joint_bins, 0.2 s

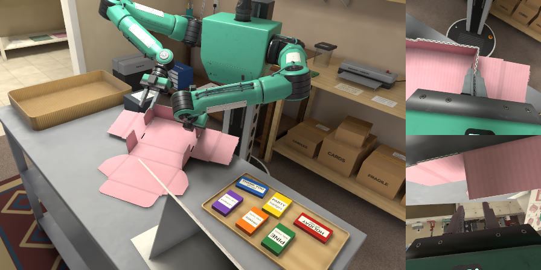R joints 116 41 -124 131 -139 64 -80, 573 -152 962, 75 9 -66, -12 99 0, 37. L joints 94 19 -104 75 133 -100 60, 544 67 922, -66 -6 -75, -11 99 1, 2. Torso joints 562. Base. Camera 1412 531 1528, -75 -38 -55, -49 87 6

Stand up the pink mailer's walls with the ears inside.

119 126 124 125 115 125 132 70 128 128 128 128 128 128 128 0 128 128 128 128
